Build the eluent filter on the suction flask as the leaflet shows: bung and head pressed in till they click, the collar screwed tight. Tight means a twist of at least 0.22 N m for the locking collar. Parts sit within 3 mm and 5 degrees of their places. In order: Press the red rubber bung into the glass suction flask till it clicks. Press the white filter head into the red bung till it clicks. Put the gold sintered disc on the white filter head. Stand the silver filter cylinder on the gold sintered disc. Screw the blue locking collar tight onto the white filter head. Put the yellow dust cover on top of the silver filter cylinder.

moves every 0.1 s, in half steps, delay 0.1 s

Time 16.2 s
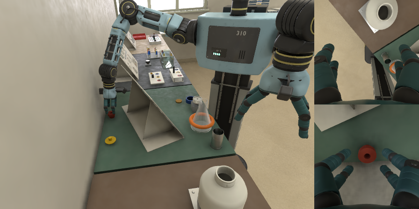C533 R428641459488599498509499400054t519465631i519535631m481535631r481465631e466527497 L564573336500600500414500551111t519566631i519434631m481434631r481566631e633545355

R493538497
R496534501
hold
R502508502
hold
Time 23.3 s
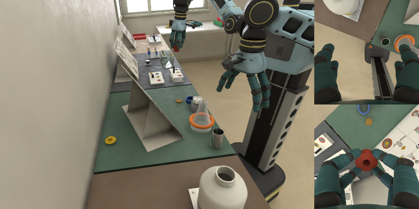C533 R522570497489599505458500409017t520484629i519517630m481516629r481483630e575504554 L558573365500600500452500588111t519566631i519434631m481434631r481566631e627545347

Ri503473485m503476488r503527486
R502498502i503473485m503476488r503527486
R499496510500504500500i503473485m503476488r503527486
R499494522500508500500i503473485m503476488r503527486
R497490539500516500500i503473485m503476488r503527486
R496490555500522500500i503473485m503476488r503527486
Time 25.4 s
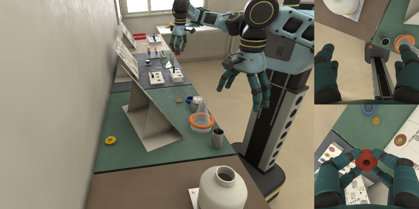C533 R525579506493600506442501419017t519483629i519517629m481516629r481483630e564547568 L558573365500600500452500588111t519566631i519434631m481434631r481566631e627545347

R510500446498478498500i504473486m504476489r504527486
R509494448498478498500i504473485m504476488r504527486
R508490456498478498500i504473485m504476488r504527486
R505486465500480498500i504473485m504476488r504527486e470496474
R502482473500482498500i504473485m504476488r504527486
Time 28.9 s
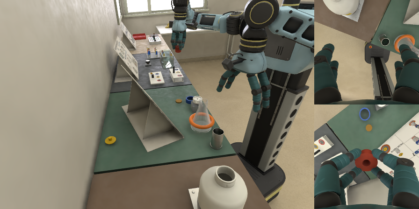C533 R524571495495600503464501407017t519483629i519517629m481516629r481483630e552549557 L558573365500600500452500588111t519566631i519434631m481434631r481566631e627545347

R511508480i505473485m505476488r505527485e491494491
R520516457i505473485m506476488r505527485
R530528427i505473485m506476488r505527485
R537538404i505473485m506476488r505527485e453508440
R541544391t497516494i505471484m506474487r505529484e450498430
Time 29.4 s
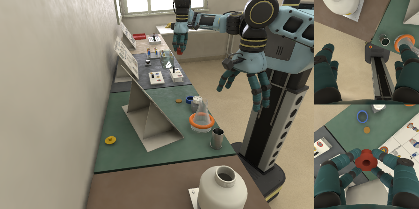C533 R526573489495600504464501407017t519483629i519517629m481516629r481483630e549549554 L558572365500600500452500587111t519566631i519434631m481434631r481566631e627544347

R544546385t497519491i505468480m505470483r505533480e450494418
R546548384t498522490i505464477m505467480r505536477e453494412 Le500500500
R546548386t498523488i505463475m505465478r505537475e456494405
R546550386t498523489i505463475m505465478r505537475e461498400
R544550387i505463475m505465478r505537475e469506393
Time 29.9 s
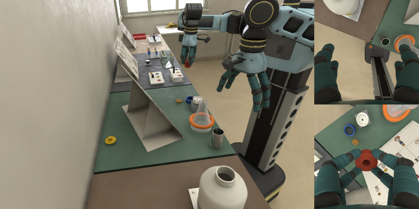C533 R535583466495600504464502407017t519483629i519516629m481516629r481483630e539549537 L558573365500600500452500588111t519566631i519434631m481434631r481566631e628544347

R544552387i505463475m505465478r505537475e475512395
R544554387i505463475m505465478r505537475
R543556391i505463475m505465478r505537475
R541558395i505463475m505465478r505537475
R534556414i505463475m505465478r505537475
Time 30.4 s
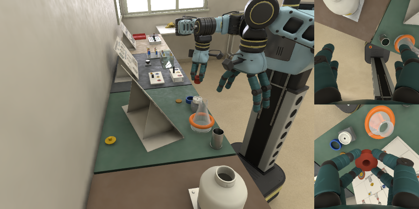C533 R543595442495600505464502407017t519484629i519516629m481516629r481484629e534551514 L558573365500600500452500587111t519566631i519434631m481434631r481566631e627545347

R527550435i505463475m505465478r505537475
R517534463i505463475m505465478r505537475
R508518483i505463475m505465478r505537475
Ri505463475m505465478r505537475
Rt498519492i505468481m506470483r505532481
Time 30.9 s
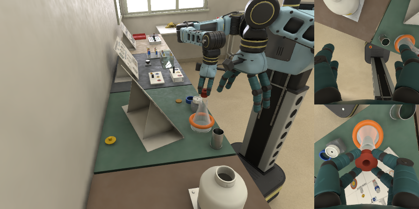C533 R548604429495600504464502407017t519484629i519516629m481516629r481484629e535555501 L558573365500600500452500588111t519566631i519434631m481434631r481566631e627545347

Rt498514495i506473486m506476488r506527486
Rt498515494i506473485m506476488r506527486
Ri506473486m506476488r506527486
Ri506473486m506476488r506527486
R501498504i506473486m506476488r506527486
Ri506473486m506476488r506527486
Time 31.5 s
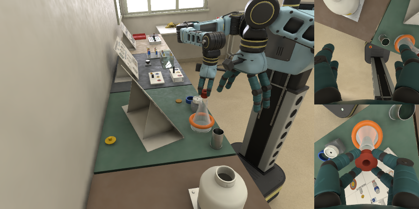C533 R548604429495600503464501407017t519483629i519516629m481516629r481483630e535555501 L558573365500600500452500587111t519566631i519434631m481434631r481566631e627545347

Ri506473486m506476488r506527486
Ri506473486m506476488r506527486
Ri506473486m506476488r506527486
Ri506473486m506476488r506527486
Ri506473486m506476488r506527486
R500504502500500498500i506473486m506476488r506527486
R500514502i506473486m506476488r506527486
R500524500499500496500i506473486m506476488r506527486
R500528500i506473486m506476488r506527486
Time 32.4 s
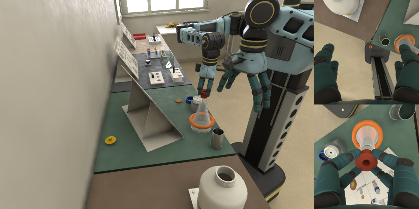C533 R548605429495600503464502407017t519483629i519516629m481516629r481483630e535556502 L558573365500600500452500588111t519566631i519434631m481434631r481566631e627545347

R500528502i506473486m506476488r506527486
R502528502498500500500i506473486m506476488r506527486
R502530502i506473486m506476488r506527486
R502530502i506473486m506476488r506527486
R501526504i506473486m506476488r506527486
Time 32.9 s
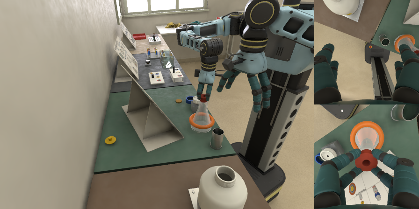C533 R548610429497600503464502407017t519483629i519517629m481516629r481483630e535559502 L558573365500600500452500588111t519566631i519434631m481434631r481566631e627545347

R500516502i506473486m506476488r506527486
Rt498517493i506472484m506474487r506529484
R502508502t498520491i506468480m506470483r506532480
Rt498522489i505465477m506467480r505536477
Rt498523488i505463475m505465478r505537475
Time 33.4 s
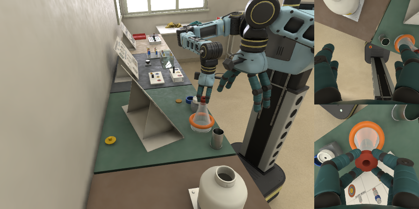C533 R548614429496600502464501407017t519484629i519516629m481516629r481484629e535560503 L558573365500600500452500587111t519566631i519434631m481434631r481566631e627545347

Ri505463476m505465478r505537476
Ri505463476m505465478r505537476
Rt498522489i505463476m505465478r505537476
R502502502i505463476m506465478r505537476
R502496502i505463476m506465478r505537476
R502494502i505463475m506465477r505537475
Ri505463475m506465477r505537475
Rt498519492i506468481m506470483r506532481
Rt498517493i506470483m506472485r506530483
Rt498520491i506466479m506468481r506534479
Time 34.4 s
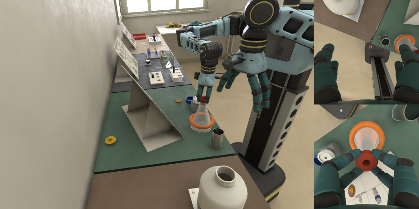C533 R548613429496600503464501407017t519483629i519516629m481516629r481483629e535560503 L558573365500600500452500588111t519566631i519434631m481434631r481566631e627545347

Rt498523488i505463475m506465477r505537475
R502496502t499515494i502476488m503477489r502524488
R502498502t500502500i501496499m501496499r501504499
R502500502t500498500i500502500m500502500r500498500
Rt500496500i500504500m500504500r500496500
Rt499492500i500508500m500509500r500492500
Rt499478501i500521501m500522501r500479501
R500490502t499480501i500522500m500525500r500478500
R501466504t500487501i500514501m500515501r500486501
R502442514t500497500i500505500m500505500r500495500e495472511
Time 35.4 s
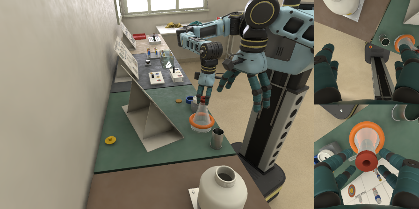C533 R548613429496600503464501407054t519464631i519534631m481535631r481466631e535560503 L558573365500600500452500587111t519566631i519434631m481434631r481566631e627545347

R503432538500500498500e494464529
R503440566e494470557
R506468596m500499500
R505498617500502498500
R506524624499502496500
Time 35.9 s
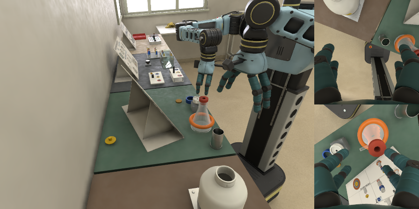C533 R548602438497600502464500407063t519461631i519539631m481540631r481461631e534554511 L558573365500600500452500588111t519566631i519434631m481434631r481566631e627544347

R505546620
R508566610
R507584594499500496500
R507598574
R505600552
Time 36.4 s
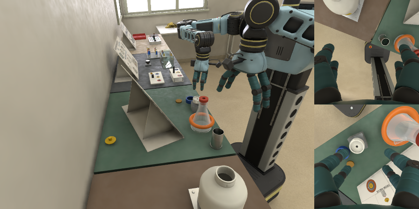C533 R549612461499600500463500407063t519461631i519539631m481540631r481461631e539558536 L558573365500600500452500587111t519566631i519434631m481434631r481566631e627544347

R503588532500502498500
R502566516
R503538508
hold
R502504502
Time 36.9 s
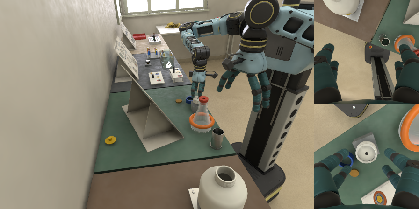C533 R549629468500600500462500407063t519461631i519539631m481540631r481461631e544563543 L558573365500600500452500587111t519566631i519434631m481434631r481566631e627544347

hold
hold
R502518500
R502536498
R502544498e497508490
R502536500e499508492
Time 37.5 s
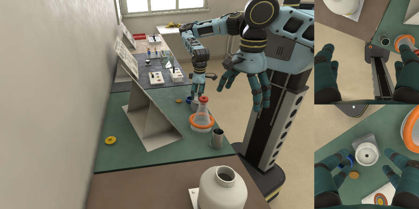C533 R549632468500600500462500407063t519461631i519539631m481540631r481461631e544564543 L558573365500600500452500588111t519566631i519434631m481434631r481566631e627544347

R502522502
R502510502
hold
hold
R502500500
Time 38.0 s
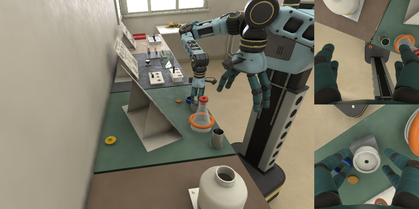C533 R549637468500600500462500407063t519461631i519539631m481540631r481461631e544565542 L558573365500600500452500588111t519566631i519434631m481434631r481566631e627544347

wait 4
R502500500
hold
hold
R502498500t500512500i500488500m500488500r500512500
hold
Rt500512500i500488500m500488500r500512500
Rt500512500i500488500m500488500r500512500
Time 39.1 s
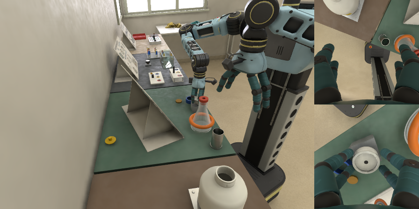C533 R549637467500600500462500407044t519471631i519530631m481531631r481469631e544565542 L558573365500600500452500588111t519566631i519434631m481434631r481566631e627544347

Rt500503499i500495499m500495499r500505499
Rt500512496i500480493m500479493r500520493
Rt500523490i500465483m500463482r500535483
Rt500528487i500459477m500457476r500542477
Rt500526488i500460478m500459477
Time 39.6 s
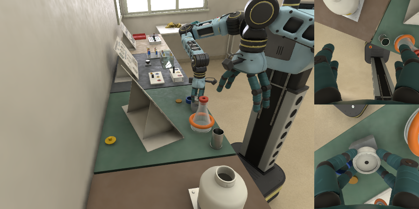C533 R549637467500600500462500407031t519477630i519524630m481525630r481475630e544565542 L558573365500600500452500587111t519566631i519434631m481434631r481566631e627544347

Rt499525489
R502484502
R502460502
R502434500
R503416495
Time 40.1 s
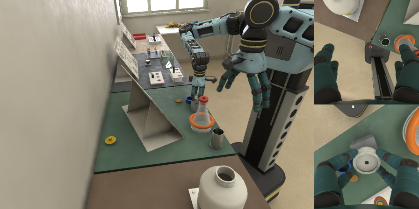C533 R549633468500600500462500407030t519478629i519523630m481524630r481476630e544565542 L558573365500600500452500588111t519566631i519434631m481434631r481566631e627544347

R501406482
R500396460
R499394439e466472432
R499394425e462466419
R498396417
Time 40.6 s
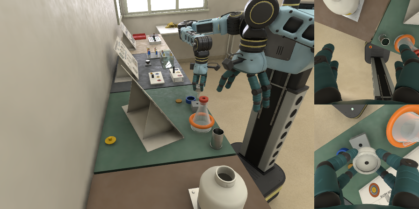C533 R549613461500600500462500407030t519478629i519523630m481524630r481476630e540559538 L558573365500600500452500587111t519566631i519434631m481434631r481566631e627544347

R499398411
R499400409
R499404407
R499418407
R499438409
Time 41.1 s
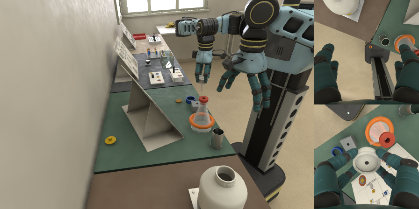C533 R548593442500600500462501407030t520478629i519523630m481524630r481476630e534552518 L558573365500600500452500588111t519566631i519434631m481434631r481566631e627544347

R501470423
R501504447
R500522472
R501520490
hold
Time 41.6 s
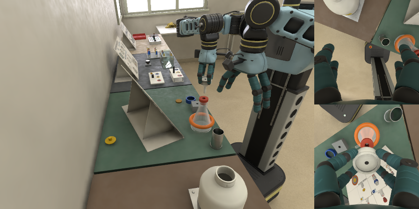C533 R547589429500600501462501407030t520478629i519523630m481524630r481476630e534549503 L558573365500600500452500588111t519566631i519434631m481434631r481566631e627544347

R502504502
hold
hold
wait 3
R501498504
hold
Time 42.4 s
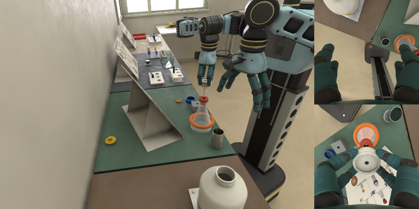C533 R548591429500600500462500407030t520478629i519523630m481524630r481476630e534550503 L558573365500600500452500587111t519566631i519434631m481434631r481566631e627544347

hold
hold
R503514504501500504500
R505528503501500506500
R505536503
R505532503499500504500
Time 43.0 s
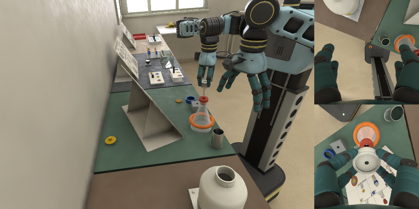C533 R547593429499600500462500407030t520478629i519523630m481524630r481476630e534551503 L558573365500600500452500588111t519566631i519434631m481434631r481566631e627544347

R502522502
R502510502
Rt499524491i501461479m501460478r501540478
Ri501461479m501460478r501540478
Ri501461478m501460477r501540477
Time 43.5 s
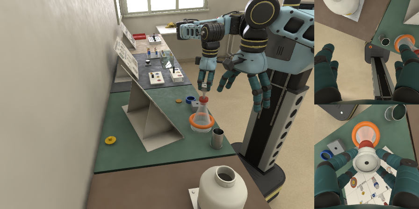C533 R548597429497600500462499407030t520478629i519523630m481524630r481476630e534552503 L558573365500600500452500588111t519566631i519434631m481434631r481566631e627544347

Ri501461478m501460477r501540477
R501506504i501461478m501460477r501540477
R501520504i501461478m501460477r501540477
R501532504i502461478m502460477r502540477
R500540502i502461478m502460477r502540477
R501542504t498523490i502461478m502460477r502540477e502512498
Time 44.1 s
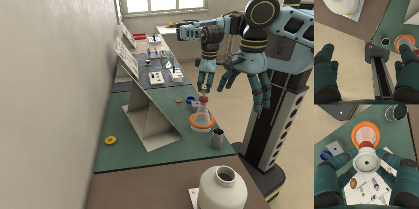C533 R548599429497600500462498407029t520478629i519523630m481524630r481476630e534554504 L558573365500600500452500588111t519566631i519434631m481434631r481566631e627544347

R501544504i502461478m502460477r502540477
R501540504i502461479m502460478r502540478
Ri502461479m502460478r502540478
R501518504i502461479m502460478r502540478
Rt499525489
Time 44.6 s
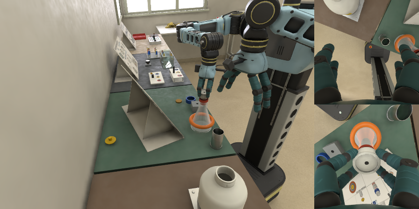C533 R548605429497600499462498407030t520478629i519523630m481524630r481476630e534555504 L558573365500600500452500587111t519566631i519434631m481434631r481566631e627544347

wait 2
R501510504
R501504504
R501500504
R501496504
R501494504
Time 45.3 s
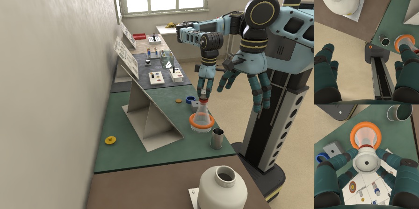C533 R548605429497600499462498407029t520478629i519523630m481524630r481476630e534556504 L558573365500600500452500588111t519566631i519434631m481434631r481566631e627544347

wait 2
Rt499521492i500467485m500466485r500536482
Rt499512497i500471489m500470489r500530489
Rt499497504i500494502m500493502r500507502
Rt499474505i500523505m500522505r500477505
Rt499463502i500536502m500535501r500466501
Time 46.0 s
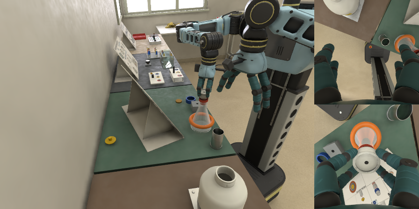C533 R548605429497600500462498407031t520476631i519524631m481524631r481474631e534555504 L558573365500600500452500588111t519566631i519434631m481434631r481566631e628544347

Rt499466498i500539498m500539498r500462497
Rt499480497i500527496m500527496r500474496
Rt499490498
Rt500495499
R502494502t500504499i500495499m500496499r500505499
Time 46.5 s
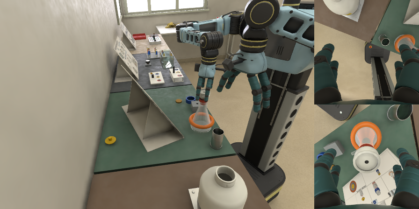C533 R548604429497600500462499407111t519436632i519564632m481564632r481436632e534555504 L558573365500600500452500588111t519566631i519434631m481434631r481566631e627544347

R500470502500498500500t500511500i500489500m500489500r500511500
R495444507t500511500i500489500r500511500
R477438525500496500500t500511500i500489500m500489500r500511500
R458454548500496498500t500511499i500490499m500490499r500511499
R437488570500494498500t500511497i500490498m500490500r500511498
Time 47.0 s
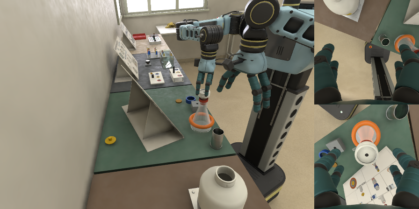C533 R547599430497600500463499407093t519445631i519555632m481555632r481445632e534552505 L558573365500600500452500588111t519566631i519434631m481434631r481566631e628544347

R423524586502494498500t500511489i500489492m500490493r500511491
R421550594502492500500t500517482i500486486m500488487r500515485e509516594
R425564600502492500500t500514484i500484483m500484482r500515483e516518595
R438570604500492500500t500510489i500487486m500486485r500512486e522514600
R451574608500494500500t500504496i500494493m500490490r500505494
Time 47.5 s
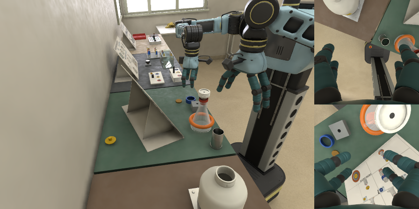C533 R533600445498600500468499405054t519467618i519537623m481539624r481464622e535554523 L558573365500600500452500588111t519566631i519434631m481434631r481566631e628544347

R466572614500494500500t500502498i500497496m500496495r500503496
R479572618502494500500t500502499i500498499m500498499r500502499
R493574620502492500500t500506497i500491496m500492497r500509496
R503578617502492500500t500502499i500497499m500497499r500503499
R508586610502492500500t500498500i500501499m500501499r500499499
